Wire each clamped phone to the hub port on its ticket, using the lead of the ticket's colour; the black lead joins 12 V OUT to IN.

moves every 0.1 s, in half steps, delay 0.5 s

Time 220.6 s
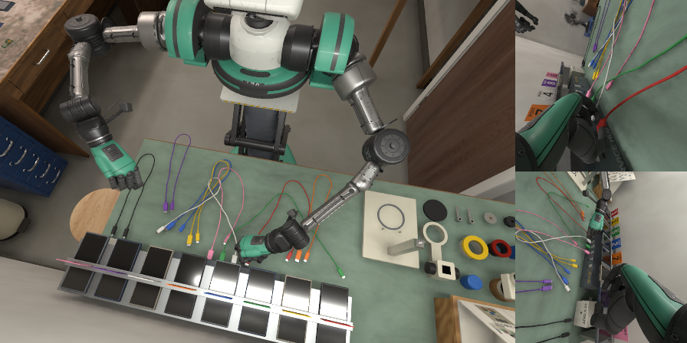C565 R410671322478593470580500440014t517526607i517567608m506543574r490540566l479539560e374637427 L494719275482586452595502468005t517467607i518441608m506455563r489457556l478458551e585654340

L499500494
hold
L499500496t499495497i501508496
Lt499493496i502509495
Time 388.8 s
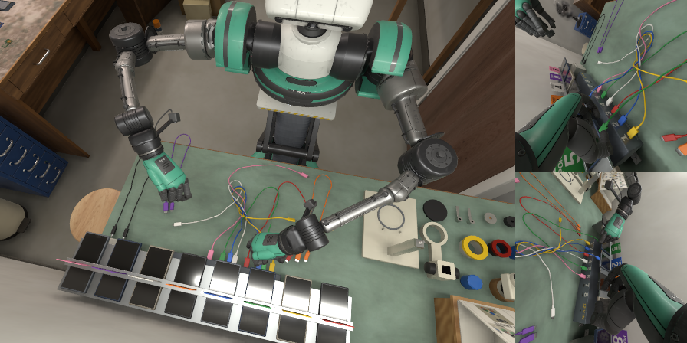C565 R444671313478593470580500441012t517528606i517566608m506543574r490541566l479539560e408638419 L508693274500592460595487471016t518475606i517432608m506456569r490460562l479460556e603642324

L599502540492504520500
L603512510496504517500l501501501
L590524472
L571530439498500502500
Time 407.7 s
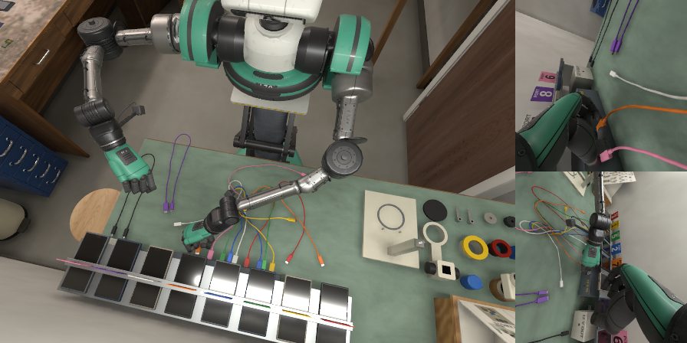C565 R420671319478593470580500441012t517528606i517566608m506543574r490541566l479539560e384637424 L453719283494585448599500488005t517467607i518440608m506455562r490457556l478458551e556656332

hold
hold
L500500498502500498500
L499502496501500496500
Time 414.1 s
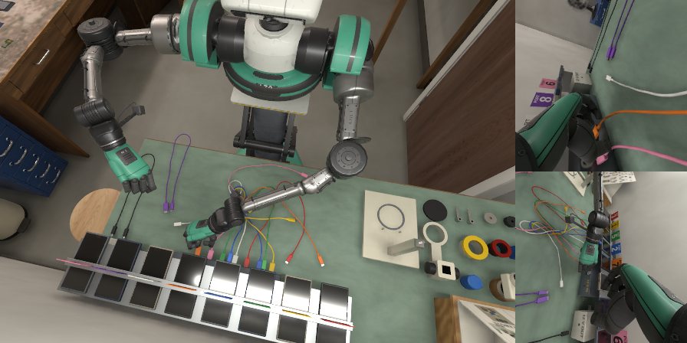C565 R420671319478593470580500441012t517528606i517566608m506543574r490541566l479539560e384638424 L454721286488585449598503480009t518470607i518436608m506456572r490460562l478461557e559656332

Lt499497500i500503500r500499501
L502500500t500495500i501505500
Lt500495500
L502498500i500504500
Li500503500
L502498500t500499500
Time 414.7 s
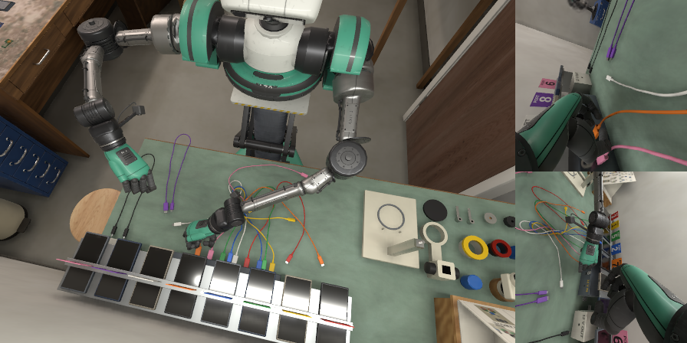C565 R420671319478593470580500440012t517528606i517566608m506543574r490541566l479539560e384638424 L454720286488585449598503480009t518470607i518436608m506456574r490460565l479460559e559656332

Lt500501500i500501500
Lt500497497i501505497m500500499r500500499l500500499
L499500496t500499500i500501500m499500500r500500501l500501500
L499500494t500496498i501504498m500500499r500500499
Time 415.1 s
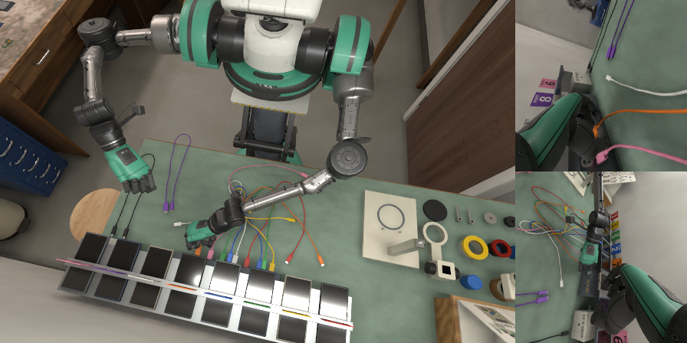C565 R420671319478593470580500441012t517528606i517566608m506543574r490541566l479539560e384638424 L454720286488585449598503480001t518465607i518441608m506456574r490460566l479460560e559656332

L499500494t500500501i500498501m500500501r500500501
L501500494i499498501e496494499
L500500490i499497502e496494499
L499500488t499500501e494498499
L501500485t498501501
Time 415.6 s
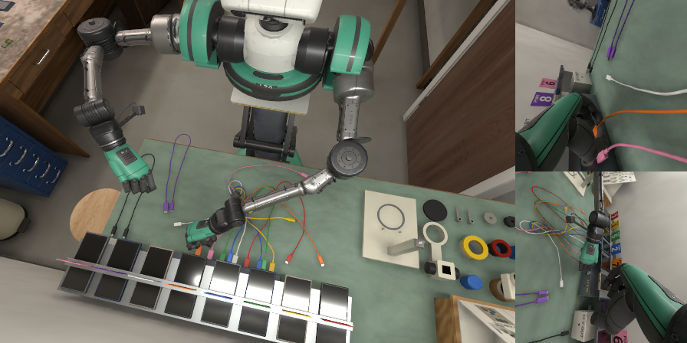C565 R420671319478593470580500441012t517528606i517566608m506543574r490541566l479539560e384638424 L455720285488585449598503480000t518464605i519445607m506456574r490460565l479460559e559656332

L502500481
L501500477
L501500475t497501502
L503498475t496502502
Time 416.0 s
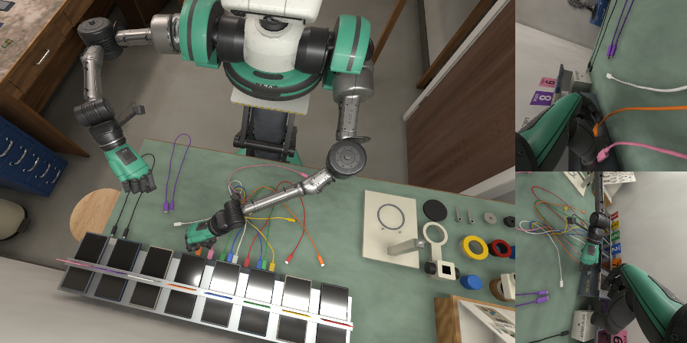C565 R420671319478593470580500440012t517528606i517566608m506543574r490541566l479539560e384637424 L454721284487585449598502480000t519463606i519444607m506456574r490460566l479461560e558655331

hold
Lt495503502
Li499499502
hold
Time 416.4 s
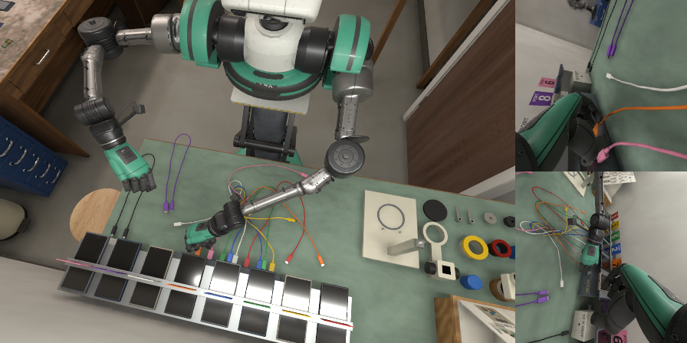C565 R420671320478593470580500440012t517528606i517566608m506543574r490541566l479539560e384638424 L454721284487585450598502480000t519462606i519443607m506456575r490460566l479461560e557656332

Lt494503502
Li499498502
Lt493506502i498495502
R502510491502502500500 L505500487t493513502i497488501
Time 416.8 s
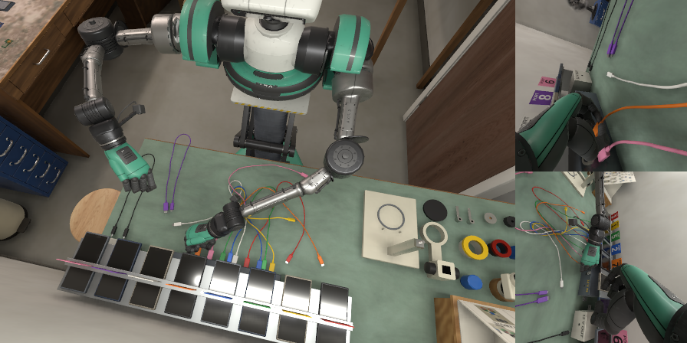C565 R420671320478593470580500440012t517528606i517566608m506543574r490541566l479539560e384638424 L454721283487585450598502480000t519462606i519443607m506456575r490460566l479461560e557656332

R504520489502506498500 L507500494t493518502i497484501
R507532484503510497500 L508502498t493518502i497487500
R509542484503516497500 L509502502502500500500t495515501i500498499
R510552481505524495500 L508496507i501503499
R514556479506530490500 L510482510t501506500i501504499
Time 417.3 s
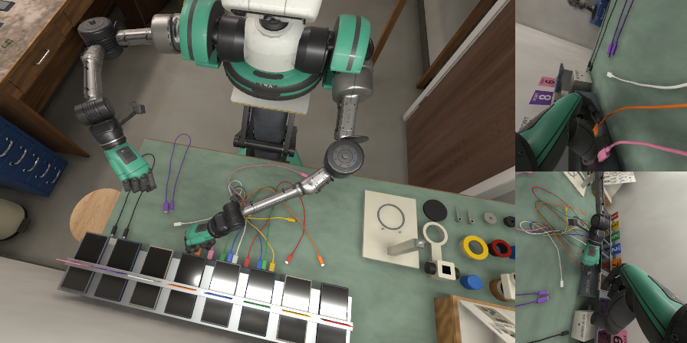C565 R420671320478593470580500440012t517528606i517566608m506543574r490541566l479539560e384638424 L454721283487585449598503480000t519463606i518442608m506456575r490460566l479461560e557656332

R513562475508536488500 L516464515t502501500
R513568475508540488500 L522452518502496500500t504493499i500501500
R515570476507544486500 L533440521502492500500t504491499e545466490
R515570476505544485500 L544432525504490499500
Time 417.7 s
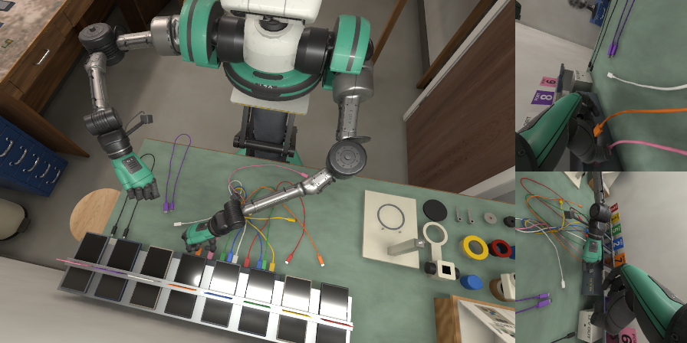C565 R421679317477594475574500433012t517528606i517566608m506543574r490541566l479539560e384640422 L455720284488585449598502480022t511479607i517429608m506456575r490460566l479461560e558655331

R513570477503542487500 L557424524506486499500t502496500
R514566479503538487500 L567420524507484496500
R511560483502532489500 L573418525507482496500
R508556488500526492500 L577422524508480498500
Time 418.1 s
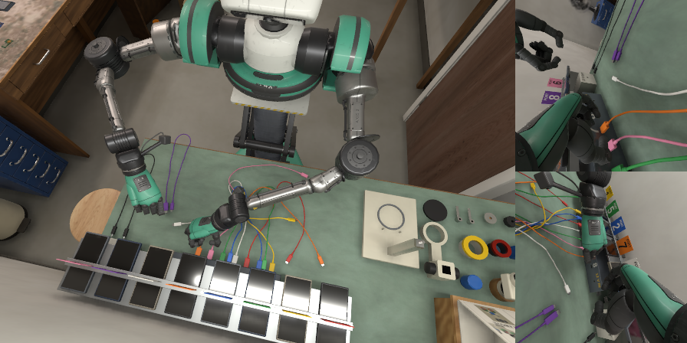C565 R424691312480597485556499417012t517528606i517566608m506543574r490541566l479539560e386647416 L458713286488586450598503481022t514481607i517432607m506456575r490460566l479461560e564652330

R504550491499520494500 L582426521510478498500e573458517
R503544495499514496500 L586428518510478498500
R502534500 L589434515509480496500
R502526500500502500500 L593438512509480496500
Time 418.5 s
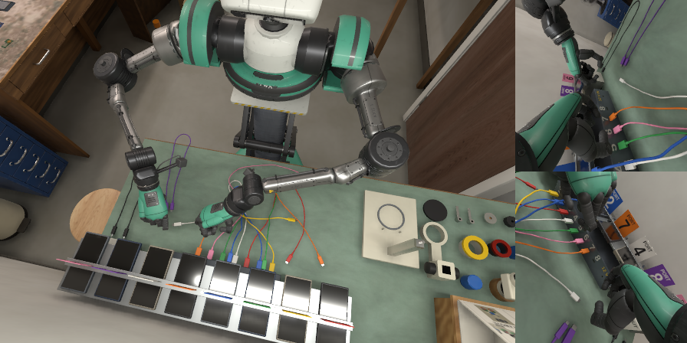C565 R427708307488599495525498403012t517528606i517566608m506543574r490541566l479539560e389656410 L472696293495588452600502493015t517474606i517432608m506456575r490460566l479461560e578644329

R500514500 L598444507508482498500
L603448504508484498500
L610456498506488499500e579482560
L613464493504492499500e577484569
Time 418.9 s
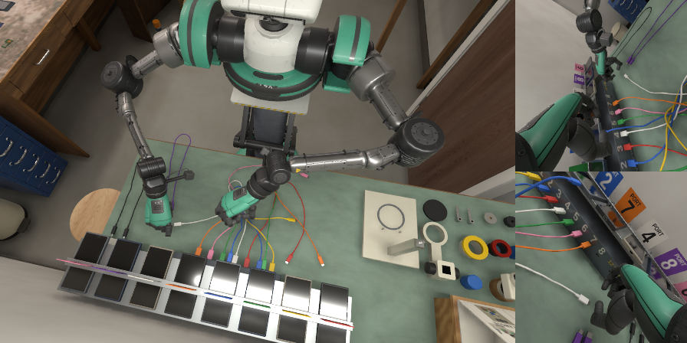C565 R428718306491600497512498401012t517528606i517566608m506543574r490541566l479539560e392662408 L489680298502590457600502508014t517474606i517432608m506456575r490460566l479461560e593636333

L616476487
L615488481502498500500
L609504476
L598512472
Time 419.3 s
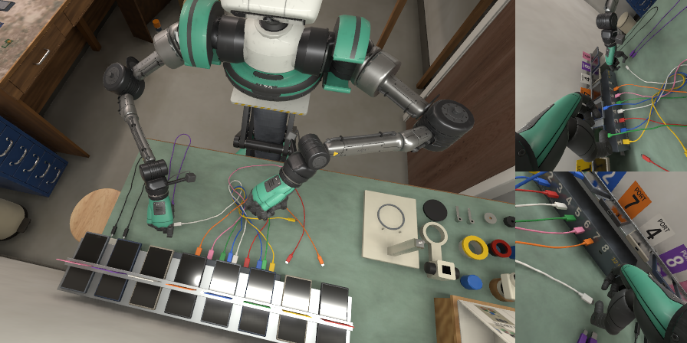C565 R428721306491600497512498401012t517528606i517566608m506543574r490541566l479539560e392664408 L511668300507592462598501521014t517474606i517432608m506456575r490460566l479461560e610632342

L582518472
L568522473
L553522478
L543518480
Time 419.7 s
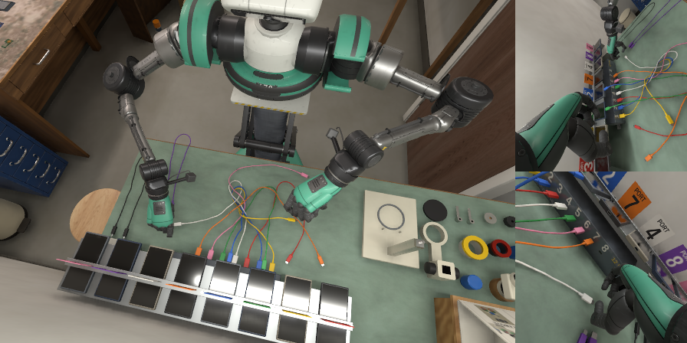C565 R429721306491600496512498401012t517528606i517566608m506543574r490541566l479539560e392664408 L536664297508593463597501524014t517474606i517432608m506456575r490460566l479461560e625630359

L531514485
L521512491
L509506496
hold
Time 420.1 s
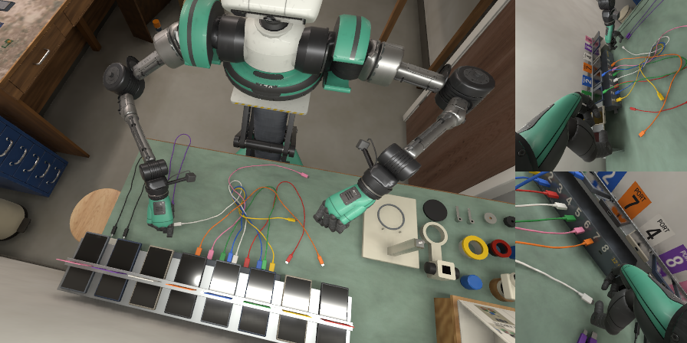C565 R428721306491600497512498401012t517528606i517566608m506543574r490541566l479539560e392664408 L553668291508593464597501524014t517474606i517432608m506456575r490460566l479461560e632632369

hold
hold
hold
hold
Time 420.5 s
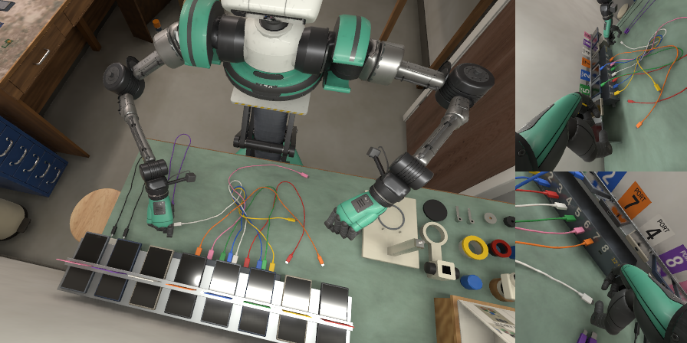C565 R428721306491600497512498401012t517528606i517566608m506543574r490541566l479539560e392664408 L559671289508593464597501524014t517474606i517432608m506456575r490460566l479461560e633633372

hold
L500498500
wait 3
R509510502500498498500
R517522504
R517534504
R513540503498498500500
R507538503
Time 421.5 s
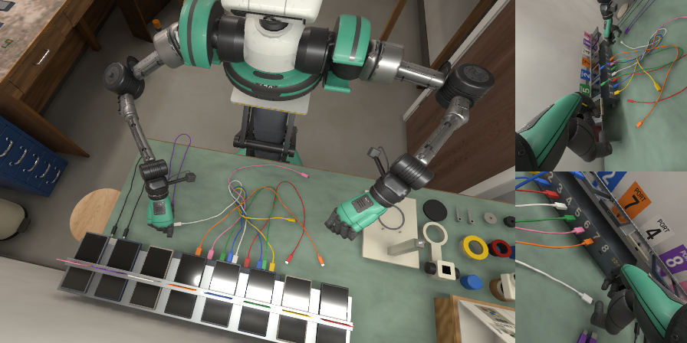C565 R428721306491600497512498401012t517528606i517566608m506543574r490541566l479539560e392664408 L559671289509593464597500524014t517474606i517432608m506456575r490460566l479461560e633633372

R502528500
R500516500
hold
hold
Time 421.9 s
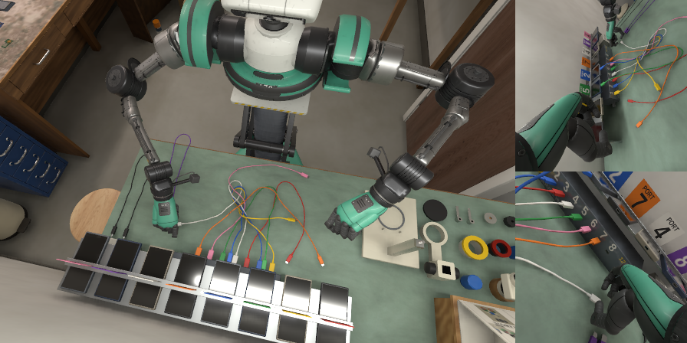C565 R432726306492600496513497401012t517528606i517566608m506543574r490541566l479539560e393666407 L559671289509593464597500524014t517474606i517432608m506456575r490460566l479461560e633633372

hold
Rt500504501i500495501
hold
hold
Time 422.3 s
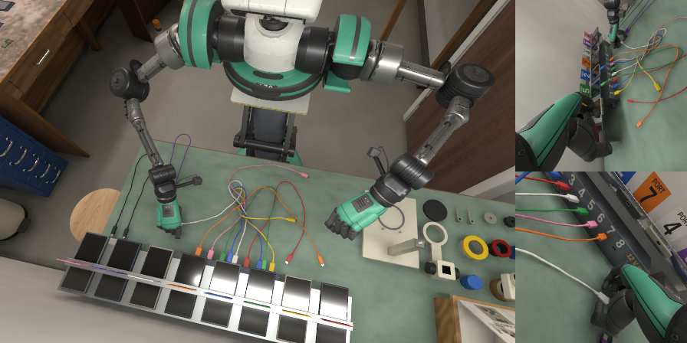C565 R432731306492600495513496401012t517528606i517566607m506543574r490541566l479539560e395668408 L559671289509593464597500524014t517474606i517432608m506456575r490460566l479461560e633633372

Rt501502500i501495500
Ri501495500
Rt500502500i500495500
Rt500503500i500495500
Rt500501499i500499499
Rt501505497i501495497m500500497r500500498l500501498
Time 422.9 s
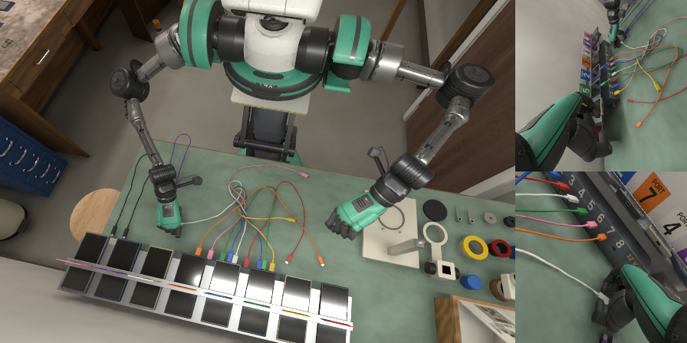C565 R432731306492600495513496401006t517532606i518562608m506543574r490541566l479539560e395668408 L559671289509593464597500524014t517474606i517432608m506456575r490460566l479461560e633633372

Rt502509495i502491495r500500497l500500497
Rt501510496i502490495m500500497
Rt501511495i502489495m500500497r500500497l501500497
Rm500500497r500500497
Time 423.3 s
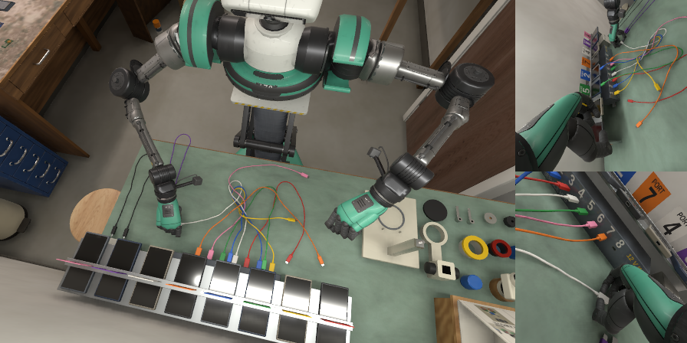C565 R432731306492600495513496401003t517533606i518558608m506543574r490541566l479539560e395668408 L559671289509593464597500524014t517474606i517432608m506456575r490460566l479461560e633633372

Rm500500497l501501498
Rm500500497r500500497l500500498
hold
Rm500500497r500501497l500500498
